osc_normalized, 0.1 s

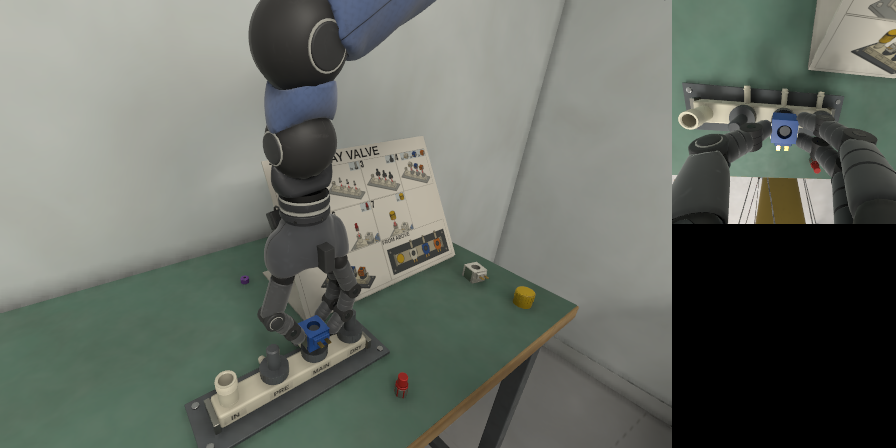R 685 -101 91, 0 -5 -100, -18 -98 5, 29, tips 0 -26 176, 15 26 178, -15 26 178. Base. Camera 412 152 439, 60 -66 -45, -73 -68 2

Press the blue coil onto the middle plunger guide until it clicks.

[0.003, 0.001, -0.015, 0.000, 0.000, 0.000, 0.82, 0.000, 0.000, 0.000, 0.000, 0.000, 0.000, 0.000, 0.000, 0.000, 0.000, 0.000, 0.000]
